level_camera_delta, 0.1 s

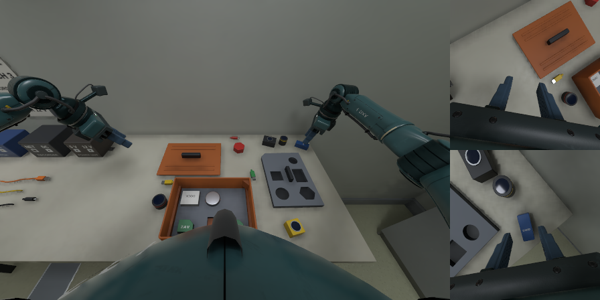R 361 435 497, -15 98 9, 51 1 86, 46. L -332 330 366, 30 90 30, 71 -1 -70, 43. Base. Head 0 46. Camera 497, 0 72 70, 100 0 0

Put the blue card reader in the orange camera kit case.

R496525502500500500500 L500500500 B500500500 E501499
